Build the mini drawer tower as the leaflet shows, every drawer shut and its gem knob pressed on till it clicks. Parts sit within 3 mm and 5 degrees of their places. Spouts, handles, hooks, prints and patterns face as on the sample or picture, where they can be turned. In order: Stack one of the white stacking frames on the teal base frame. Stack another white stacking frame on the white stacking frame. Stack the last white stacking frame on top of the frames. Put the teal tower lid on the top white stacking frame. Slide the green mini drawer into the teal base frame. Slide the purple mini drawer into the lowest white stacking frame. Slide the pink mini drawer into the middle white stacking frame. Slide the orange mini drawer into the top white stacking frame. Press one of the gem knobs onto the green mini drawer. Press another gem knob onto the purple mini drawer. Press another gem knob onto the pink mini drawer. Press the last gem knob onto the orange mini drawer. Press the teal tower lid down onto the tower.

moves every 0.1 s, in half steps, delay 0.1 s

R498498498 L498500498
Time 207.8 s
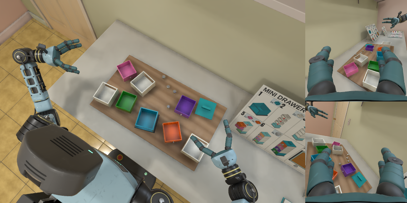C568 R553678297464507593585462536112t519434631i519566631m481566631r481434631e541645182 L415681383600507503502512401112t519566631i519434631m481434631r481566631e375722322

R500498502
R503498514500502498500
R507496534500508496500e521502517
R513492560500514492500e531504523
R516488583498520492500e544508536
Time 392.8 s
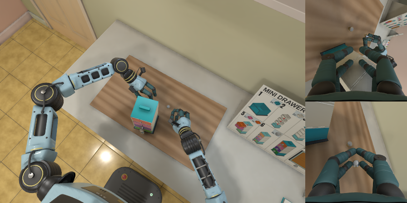C568 R530733331484558580559441555000t518494631i519507631m481516631r481483631e564706214 L497717348560569460568429480012t519514631i519486631m481485631r481515631e401667326

R499494426507466468500t500502499
R497494426507466468500
R495494428507466466500
R491494428507466466500
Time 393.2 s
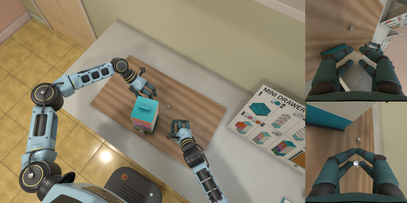C568 R529733318480558579534429562000t518493631i519507631m481516631r481483631e570700204 L497717348560569460568429480012t519514631i519486631m481485631r481515631e401667326

R489494430509464468500
R485492433509464468500
R481492437509464468500
R474490443509466466500
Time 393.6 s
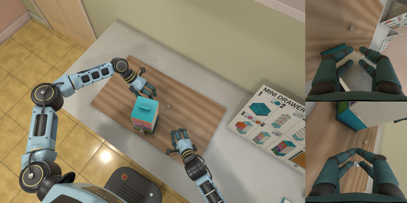C568 R528732305475559577506422562000t518494631i519507631m481516631r481483631e574694194 L497717348560569460568429480012t519514631i519486631m481485631r481515631e402667326

R462488452509466468500
R448484464511466468500
R437482475511466468500t500502499
R423480487511468468500
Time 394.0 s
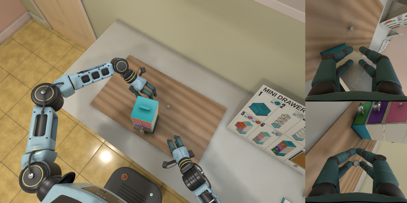C568 R522730296472560575477420556000t518494631i519507631m481516631r481483631e575689189 L497717348560569460568429480012t519514631i519486631m481485631r481515631e402667326

R412478496511468468500i500497498e494522556
R400474506513468467500
R393472515513468467500
R387472523513468467500
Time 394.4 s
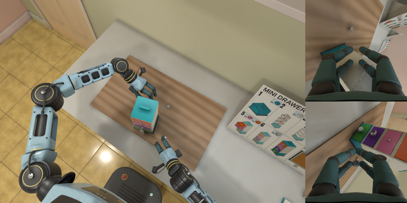C568 R507726295470561573451424543000t518494631i519507630m481516631r481483631e574693197 L497717348560569460568429480012t519514631i519486631m481485631r481515631e402667326

R387472527511470470500
R399476526509476474500
R421480521507482482500
R448486512505488488500
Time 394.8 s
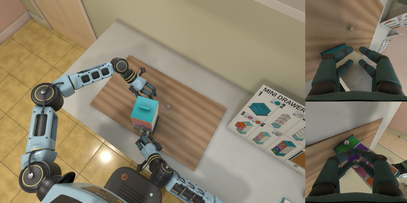C568 R488722300468562572431433527000t518494631i519507630m481516631r481483631e567700217 L497717348560569460568429480012t519514631i519486631m481485631r481515631e402667326

hold
hold
hold
hold
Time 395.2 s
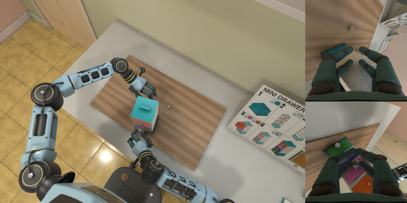C568 R481720302468562572426436522000t518494631i519507630m481516631r481483631e564701224 L497717348560569460568429480012t519514631i519486631m481485631r481515631e402667326

hold
hold
R500500498
R500500500
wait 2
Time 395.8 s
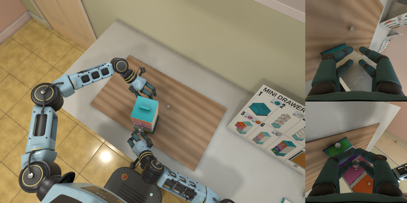C568 R481720302468562572427436522000t518494631i519507630m481516631r481483631e564701224 L497717348560569460568429480012t519514631i519486631m481485631r481515631e402667326

R500500498
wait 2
R506494500 L499498488500502500500
R510488504 L497498480500504500500
R512486509 L495498478
R511490512 L495498482
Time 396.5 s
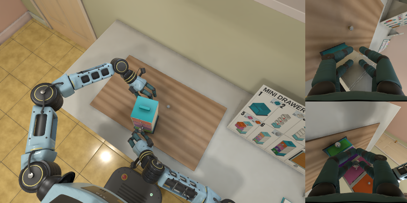C568 R482719302468562572427436522000t518494631i519507630m481516631r481483631e564700224 L497717346560569460568429479012t519514631i519486631m481485631r481515631e401667326

R506496510 L497498486
R504498508
R504500508
R504498508
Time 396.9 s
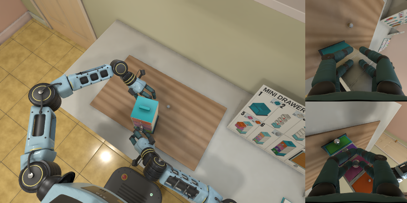C568 R483718304468562572427436522000t518494631i519507630m481516631r481483631e565699225 L496717344560569459567429479012t519514631i519486631m481485631r481514631e399666326

R502498506
hold
hold
hold
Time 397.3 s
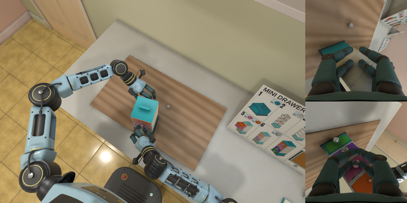C568 R484718306468562572427436522000t518494631i519507630m481516631r481483631e564699225 L496717344560569459567429479012t519514631i519486631m481485631r481514631e399666326

hold
R500500496t500497500i500501500m500498499r500503499 Lr500500499
Rt500490501i500509501m500501500r500500499 Lm500500501
Rt500485501i500514501m500504501r500497500
Rm500504500r500497500
Rt500494500r500497500
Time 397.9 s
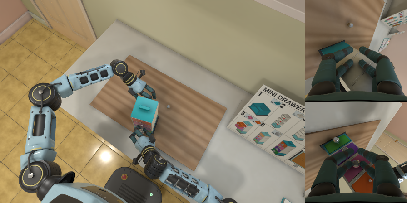C568 R484718306468562572427436522012t518485631i519513631m481517631r481482631e564699225 L497717344560569459567429479012t519514631i519486631m481485631r481514631e399666326

Rr500499500
hold
R500498494 Lr500500501
R493500482
R489502470t500506500i500494500m500496500r500505500e504500494
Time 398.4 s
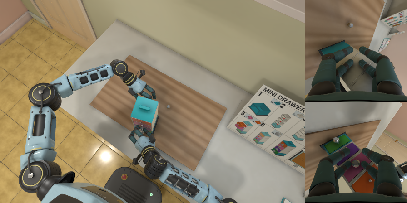C568 R484718306468562572427436522026t518479631i519521631m481520631r481480631e564699225 L496717344560569459567429478012t519514631i519486631m481486632r481515631e399666326

R491502472 Lm500500499
R495500486t500506500i500494500m500496500r500505500
R500500496t500506500i500494500m500496500r500505500
Rt500506500i500494500m500496500r500505500
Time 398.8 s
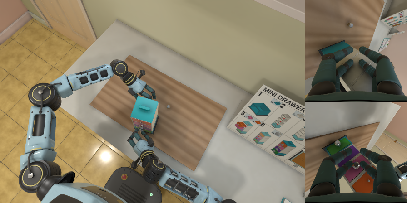C568 R483719302468562572427436522015t518485631i519516631m481517631r481484631e565699224 L496717344560569459567429478012t519514631i519486631m481486631r481515631e399666326

Rt500506500i500494500m500496500r500505500
Rt500506500i500494500m500496500r500505500
Rt500506500i500494500m500496500r500505500
R500498498i500495499m500496500r500505500
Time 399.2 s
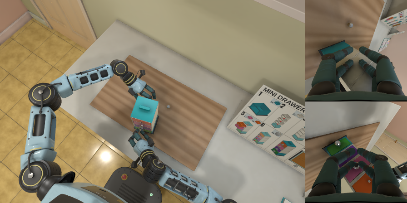C568 R483719302468562572427436522001t518492631i519509631m481513631r481490631e565699224 L496717344560569459567429479012t519514631i519486631m481485631r481514631e399666326

R502498504i500496499m500496500r500505500 L500500492
R504500510m500496500 L497502488m500500501r500500499
R507500514m500496500 L497502482
R509500518t500503499i500497499m500499500 L497504478
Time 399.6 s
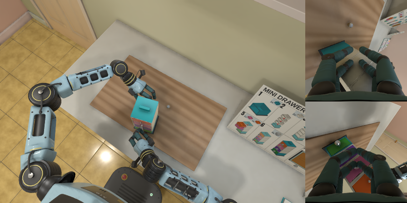C568 R483719303467562571427436522000t518494632i519507632m481509631r481494631e565699225 L497717344560569460567429479012t519514631i519486631m481486631r481515631e399666326

R509500520t500506498i500493497m500495498r500505498 L497504476
R509500522r500505498 L497504474
Rt500505498 Lm500498501r500499500
hold
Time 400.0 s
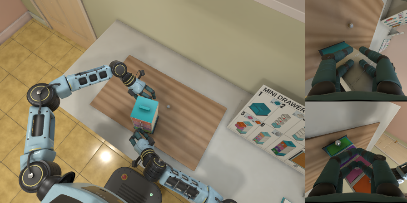C568 R483719303467562571427436522000t518495632i519508632m481509631r481495630e565699224 L496717344561570461567429478012t519514631i519486631m481487631r481516631e398666326

hold
Rt500504498 Lm500497501
Ri500494497 Lr500498500
hold
Rt500503498
R507498514 L499506480
R504500508 L499506484
R502500504i500495497 L500504490m500497501
R500498500 L500502494m500496502
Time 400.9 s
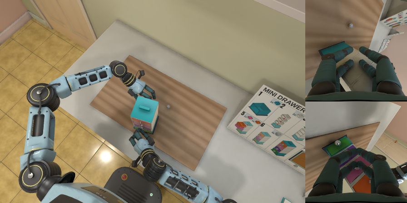C568 R483719303467562571427436522000t518495631i519507631m481509631r481495630e565699224 L496717344561569461567429478012t519514631i519486631m481486631r481515631e398666326

R500496496t500503498 L502498498r500498500
R498496490i500495498 L502496504
R497498482500500502500r500505498 L505496512
R497502474498500504500t500502499 L507492520
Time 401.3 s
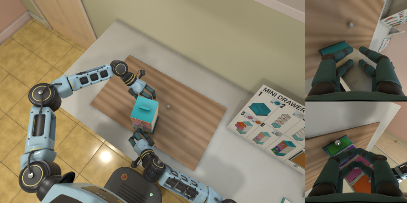C568 R483719303468562572427436522000t518495631i519508631m481508631r481495631e565699224 L497717344560569459567429479012t519514631i519486631m481485632r481514631e400667326

R507508472494504508500 L507480522m500501499r500501500
R521514475489508513500t500501499i500496498m500496498r500504498 L507464520m500502499
R541522480483512519500t500496500i500502499m500501499r500498499 L505450512
R555528486479514525500t500486500i500512500m500510500r500488500 L502444504
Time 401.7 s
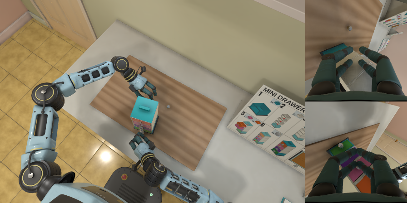C568 R484720299467563570430434526000t518494631i519507631m481508631r481495631e566700220 L498714348560569459567429479012t519514631i519486631m481484632r481514631e403666326

R566530491475518529500t500480501i500519501m500515501r500481501 L500446494e498472498
R568528495475522529500m500514501r500483501 L497456486
R564522503475524531500t500491500m500509500 L497472486
R562518509475526529500i500504500
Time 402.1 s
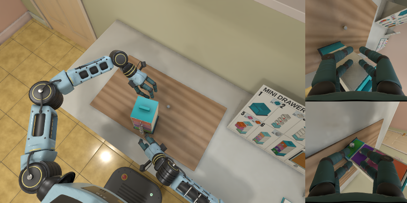C568 R494725297463566565445428542030t518477632i519522631m481520632r481480631e571697210 L498705348560569459567429478012t519514631i519486631m481485632r481515631e402662326

R559510518477526531500t500500499 L498496496
R555506524477528529500t500501500
R551500530479530529500i500499500
R545498534479530529500
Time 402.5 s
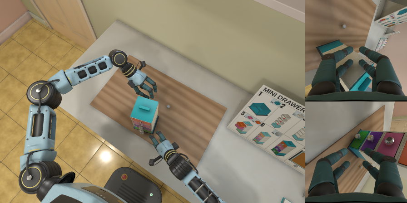C568 R505728300460569561467427560036t518474631i519526631m481524631r481476631e573695205 L498704348560569459567429478012t519514631i519486631m481485632r481515631e401661326

R542498538479530529500t500501500
R540498540479530529500
R538498544479530529500
R534498547479530529500
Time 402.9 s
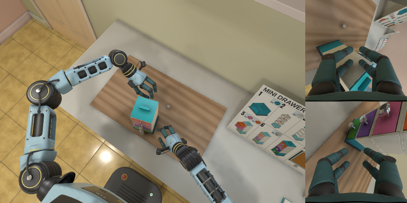C568 R513728307459570559492433574034t518475631i519525631m481524631r481476631e573695207 L498704347560569459567429478012t519514631i519486631m481485632r481515631e401661326

R530500551479530529500
R526502553479530529500
R522504555479530529500e486504547
R518504557479530527500
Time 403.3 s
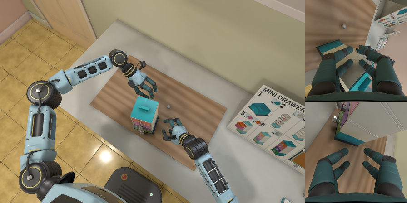C568 R518728316457570557517444581034t518475631i519525631m481524631r481476631e571696213 L498704347560569459567429478012t519514631i519486631m481485632r481515631e401661326

R515504559477530527500
R509506560477528527500
R505506560477530529500
R501508562477530527500
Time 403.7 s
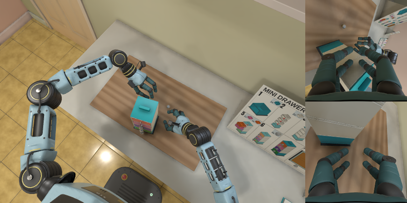C568 R521729327454570555540461583034t518475631i519525631m481524631r481476631e567697223 L498704347560569459567429478012t519514631i519486631m481485632r481515631e401661326

R497508562477530527500
R495508564479530527500
R491510562479528525500
R490508556481526523500
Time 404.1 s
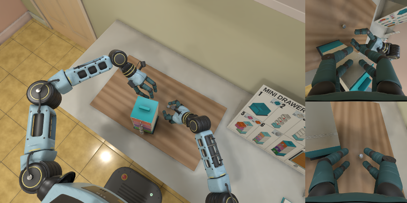C568 R521731338452570553559482578034t518475631i519525631m481524631r481476631e561697233 L498704348560569459567429478012t519514631i519486631m481485632r481515631e401661326

R490506544485520519500
R493504532489516513500
R497502516494510506500
hold
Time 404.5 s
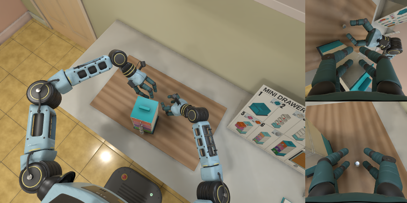C568 R519732347450569551570499571034t518475631i519525631m481524631r481476631e554696242 L497704348560569459567429478012t519514631i519486631m481485632r481515631e401661326

R500498498
hold
hold
hold
R500512498
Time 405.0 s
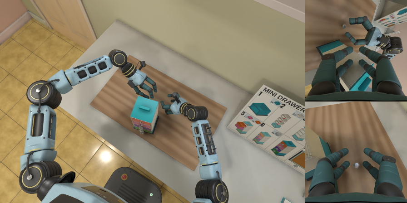C568 R519732348450570552572500569034t518475631i519525631m481524631r481476631e553696243 L497704348560569459567429478012t519514631i519486631m481485632r481515631e401661326

R500526498
R500540498
R502546496
R500540496
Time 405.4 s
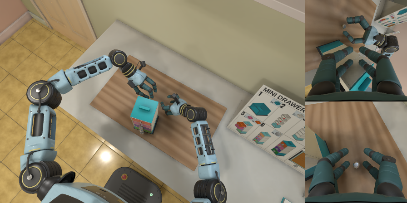C568 R519737348450570552572500569034t518475631i519525631m481524631r481476631e552697243 L497704348560569459567429478012t519514631i519486631m481485632r481515631e401661326

R500530496t500505500i500494500m500495500r500506500
R500516498
R502508498t500505500i500494500m500495500
Rt500505500i500494500m500495500r500506500
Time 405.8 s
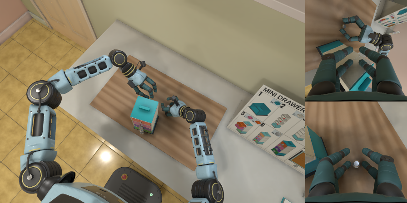C568 R519743348450569552572500569025t518480631i519521631m481521631r481480631e550699243 L497704348560569459567429478012t519514631i519486631m481485632r481515631e401661326

Rt500505500i500494500m500495500r500506500
Rt500505500i500494500m500495500r500506500
Rt500505500i500494500m500499500r500501500
Rt500505500i500494500m500500499
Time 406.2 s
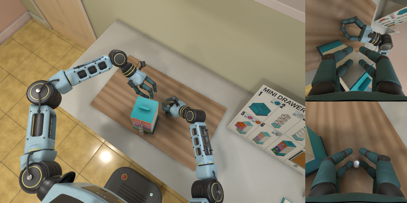C568 R519743348450570552572500569013t518485631i519514631m481518632r481484632e550699243 L497704348560569459567429478012t519514631i519486631m481485632r481515631e401661326

Rt500505500i500494500m500500499r500500499
Rt500505500i500494500
Rt500505500i500494500
Ri500498500r500502500
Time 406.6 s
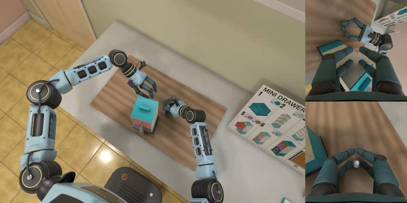C568 R519743348450570552572500569000t518491631i519507632m481518631r481483631e550699243 L497704348560569459567429479012t519514631i519486631m481485632r481515631e401661326

R500490496t500503498i500495497m500494498r500507498
R500476494t500505497i500490495m500489497r500512496
R502466490502496498500t500503498i500493496m500492498r500508497
R503464484504494494500t500501499i500497498m500496499r500505498e522484491
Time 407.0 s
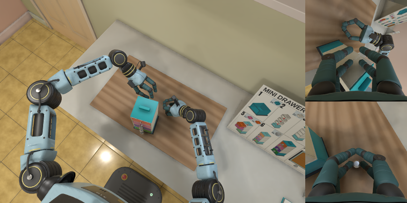C568 R519741348450570552572500569000t518493631i519505631m481517631r481485631e550699243 L497704348560569459567429478012t519514631i519486631m481485632r481515631e401661326

R507470472505488488500i500497498
R510476458509482482500
R512482445511478476500
R511486437513474471500
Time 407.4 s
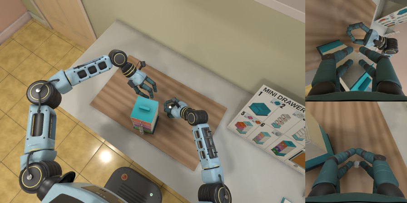C568 R521736343452571551566491575000t518493630i519506630m481518631r481485631e555697239 L497704348560569459567429479012t519514631i519486631m481485632r481515631e401661326

R507488434515472467500
R501488432515470467500
R495488432513470467500
R491486434513470467500
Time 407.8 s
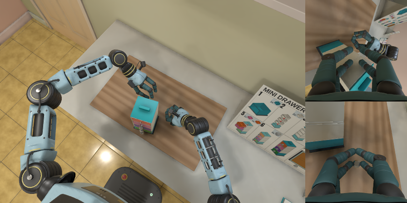C568 R522734332458576551549472582000t518493630i519506630m481518631r481485631e563696231 L497704348560569459567429479012t519514631i519486631m481485632r481515631e401661326

R487484436513470465500
R485482439513470465500
R481480439513470465500
R479480441513470467500
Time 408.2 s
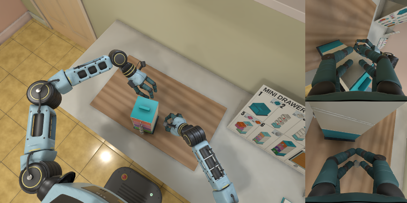C568 R520731321466579550527457586000t518493630i519506630m481518631r481485631e568694223 L497704348560569459567429479012t519514631i519486631m481485632r481515631e401661326

R475478441511470468500
R474476445511470468500
R470474445511470466500
R468472447511470466500
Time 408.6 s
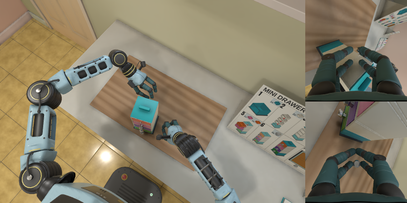C568 R516727311473582551502448585000t518493630i519506630m481518631r481485631e571691219 L498704347560569459567429478012t519514631i519486631m481485632r481515631e401661326

R464470449511470466500e508476504
R460468452511470466500
R456466454511470468500
R454466456511470468500
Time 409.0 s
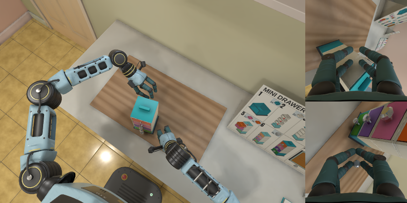C568 R510722302481583553475444579000t518493630i519506630m481518631r481485631e573688218 L498704347560569459567429478012t519514631i519486631m481485632r481515631e401661326

R452466462513470467500
R451466468513470467500
R449468476515470467500
R447472482515470467500
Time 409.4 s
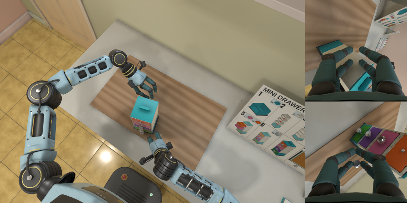C568 R502716296488582557450446568000t518493630i519506630m481518631r481485631e572685223 L498704347560569459567429478012t519514631i519486631m481485632r481515631e401661326

R448474492517472467500
R448476500517472467500
R446480508519472469500
R447484516519472469500
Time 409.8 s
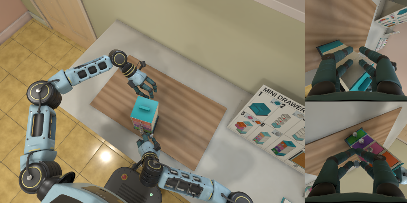C568 R493712295493577563429452552000t518493630i519506630m481518631r481485631e568682233 L497704348560569459567429478012t519514631i519486631m481485632r481515631e401661326

R451488522519474471500
R455490524519476471500
R463494522517480475500e470478539
R473496517513484481500
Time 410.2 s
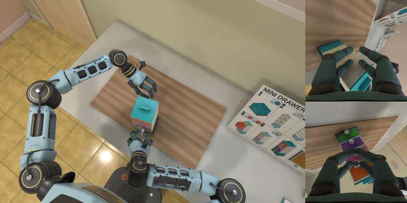C568 R484710300497571571415461535000t518493630i519506630m481518631r481485631e561679243 L497704348560569459567429478012t519514631i519486631m481485632r481515631e401661326

R482496511508490490500
R492498504
R498498500
hold
